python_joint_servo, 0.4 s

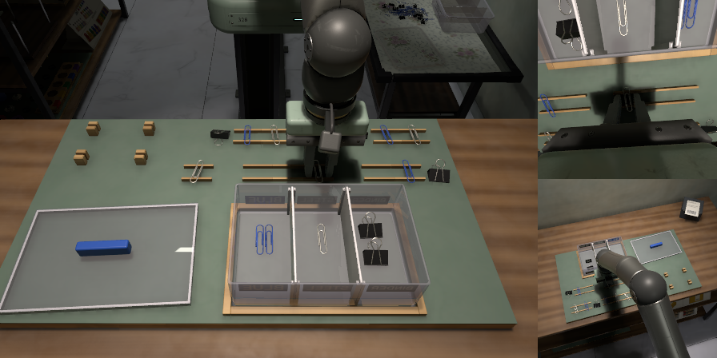R joints -11 44 2 91 -2 45 13, 598 118 38, -1 0 -100, 0 -100 0, 21. Torso joints 518. Camera 1021 41 519, -64 0 -77, 0 100 0
arm.servo_j([-0.191, 0.776, 0.028, 1.593, -0.032, 0.778, 0.234])
arm.gripper.move(0.021)
torso.move(0.518)

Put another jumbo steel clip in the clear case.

arm.servo_j([-0.191, 0.778, 0.028, 1.594, -0.032, 0.776, 0.234])
arm.gripper.move(0.000)
